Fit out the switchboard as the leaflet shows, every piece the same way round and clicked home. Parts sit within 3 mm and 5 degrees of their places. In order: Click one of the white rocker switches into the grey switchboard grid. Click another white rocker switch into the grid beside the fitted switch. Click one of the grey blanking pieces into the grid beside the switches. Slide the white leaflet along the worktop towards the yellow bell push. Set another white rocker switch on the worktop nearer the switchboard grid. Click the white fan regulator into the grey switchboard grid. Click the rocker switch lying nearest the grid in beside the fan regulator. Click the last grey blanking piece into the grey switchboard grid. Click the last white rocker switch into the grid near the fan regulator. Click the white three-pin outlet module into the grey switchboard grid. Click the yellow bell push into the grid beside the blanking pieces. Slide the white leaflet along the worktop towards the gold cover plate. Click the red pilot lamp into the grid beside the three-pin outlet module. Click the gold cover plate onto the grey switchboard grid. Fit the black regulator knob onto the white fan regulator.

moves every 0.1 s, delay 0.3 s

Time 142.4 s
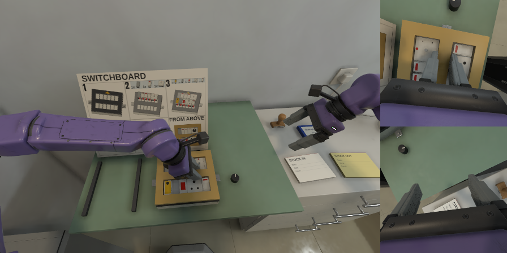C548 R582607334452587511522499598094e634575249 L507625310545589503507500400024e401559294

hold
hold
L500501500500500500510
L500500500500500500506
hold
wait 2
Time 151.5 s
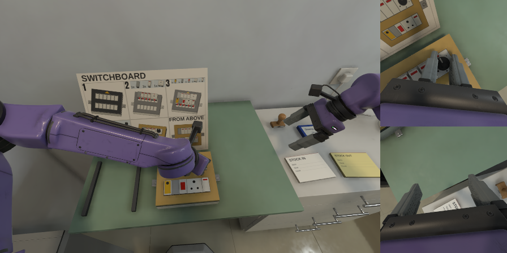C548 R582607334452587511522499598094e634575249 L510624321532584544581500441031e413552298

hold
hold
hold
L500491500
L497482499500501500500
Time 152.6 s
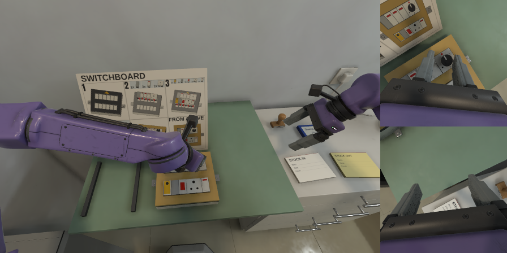C548 R582607334451587511522500598094e633575249 L505617320534584542578500437043e405550293

L447479491499514500500
L447479491499515500500
L446480490499514501500
L445480491500515501500
L446479491500514501500
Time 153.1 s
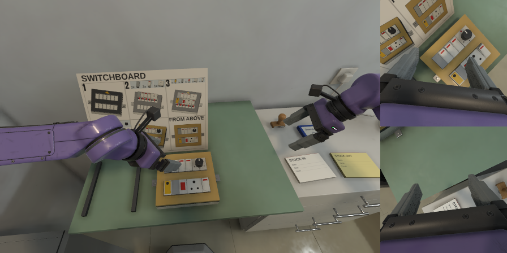C548 R582607334451587511521500598094e634575249 L482608317542584534563500423094e380554271

L449480491499514501500
L464486493499510501500
hold
hold
hold
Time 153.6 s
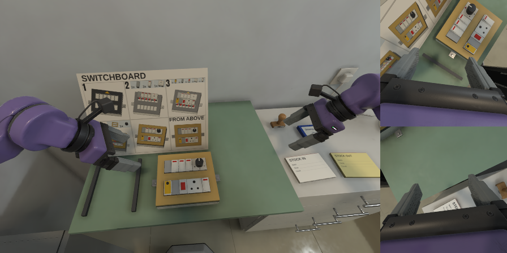C548 R582607334451587511521500598094e634575249 L461599314547584526547501412094e368565248

hold
hold
hold
hold
hold
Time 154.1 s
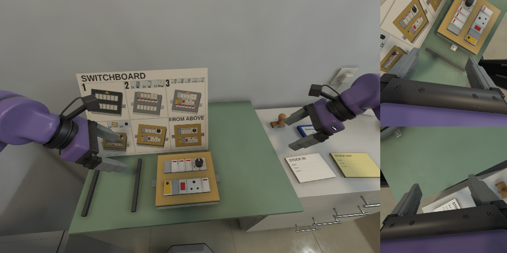C548 R582607334451587511522500598094e634575249 L454597312548585522541500409094e367567244

hold
hold
hold
hold
hold
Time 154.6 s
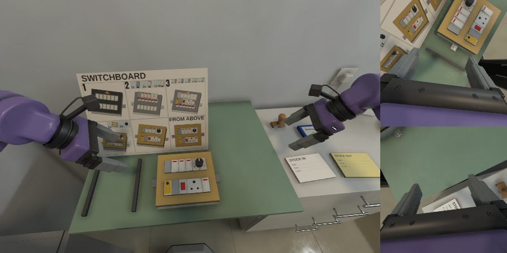C548 R582607334452587511522500598094e634575249 L454597313548585522541500409094e367567244

hold
hold
hold
hold
hold
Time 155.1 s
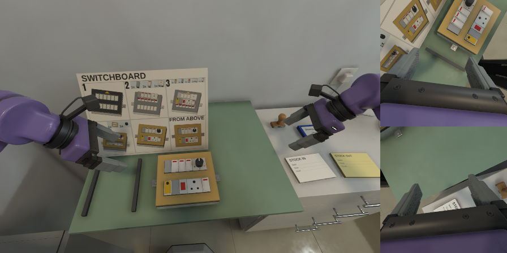C548 R582607334452587511522500598094e634575249 L454597313548585522541500409094e367567244

done
